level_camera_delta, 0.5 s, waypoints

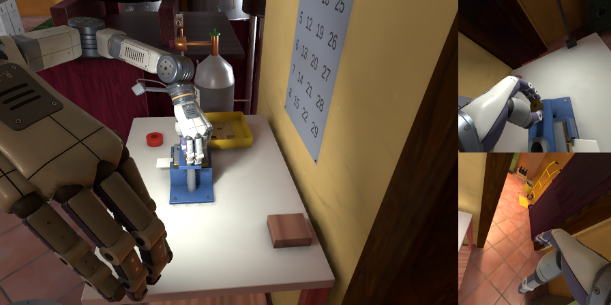R -102 199 177, 0 100 0, 92 0 -38, 96, tips 15 -12 123, 21 106 124, 4 106 125, -13 107 122, -28 104 102. L -88 475 681, 0 100 1, -48 -1 88, 22, tips 16 -28 124, 24 -64 125, 7 -66 125, -10 -43 56, -22 -42 51. Base. Camera 598, 2 56 83, 100 -3 0

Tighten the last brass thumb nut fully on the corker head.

R501500500 L502500500500625501485t500477492i498510497m499512496r500500500l500500500 B500500500
